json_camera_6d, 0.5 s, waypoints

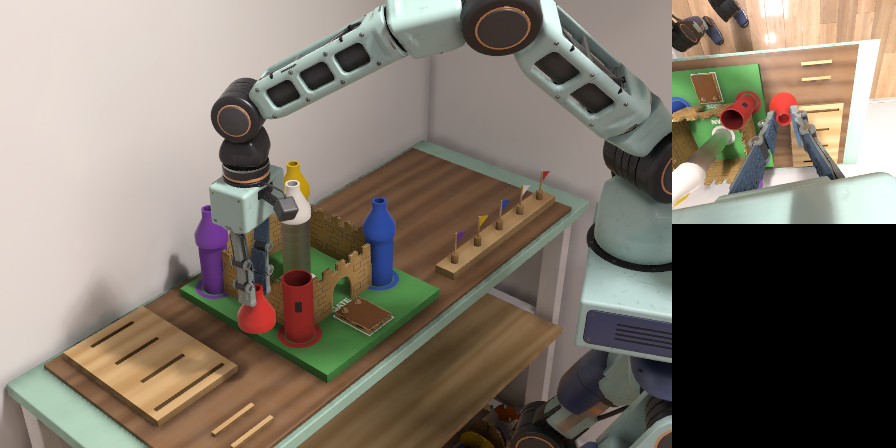R -119 90 1353, 1 85 53, -52 46 -72, 23. Base. Camera 986, -2 -84 -54
{"arm": {"position": [-0.119, 0.090, 1.353], "rotation": [0.854, 0.272, -0.443, -0.520, 0.460, -0.720], "gripper": 0.023}, "base": [0.000, 0.000, 0.000]}

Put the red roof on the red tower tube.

{"arm": {"position": [-0.065, 0.006, 1.391], "rotation": [0.854, 0.267, -0.446, -0.519, 0.465, -0.717], "gripper": 0.020}, "base": [0.000, 0.000, 0.000]}
